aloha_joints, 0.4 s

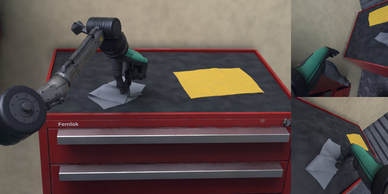R joints 48 29 -28 76 34 -72 13, 642 -249 992, 0 0 -100, 100 8 0, 0, tips 15 36 124, 16 53 126, 6 43 69, -10 41 61, -22 40 56. L joints 69 12 -31 92 26 -111 34, 559 87 1224, 0 0 -100, -100 0 0, 96, tips 15 12 123, 21 -106 124, 4 -106 125, -13 -107 122, -28 -104 102. Torso joints 346. Camera -220 -1036 1541, 69 57 -44, 65 -76 3
[1.211, 0.206, -0.548, 1.603, 0.461, -1.945, 0.588, 1.00, 0.015, 0.012, 0.123, 0.021, -0.106, 0.124, 0.004, -0.106, 0.125, -0.013, -0.107, 0.122, -0.028, -0.104, 0.102, 0.841, 0.500, -0.494, 1.319, 0.589, -1.251, 0.221, 0.00, 0.015, 0.036, 0.124, 0.016, 0.053, 0.126, 0.006, 0.043, 0.069, -0.010, 0.041, 0.061, -0.022, 0.040, 0.056, 0.346]

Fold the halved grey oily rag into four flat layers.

[1.211, 0.206, -0.548, 1.603, 0.461, -1.945, 0.588, 1.00, 0.015, 0.012, 0.123, 0.021, -0.106, 0.124, 0.004, -0.106, 0.125, -0.013, -0.107, 0.122, -0.028, -0.104, 0.102, 0.852, 0.482, -0.504, 1.293, 0.609, -1.232, 0.173, 0.00, 0.015, 0.038, 0.124, 0.017, 0.051, 0.125, 0.006, 0.043, 0.072, -0.010, 0.041, 0.064, -0.021, 0.039, 0.058, 0.346]
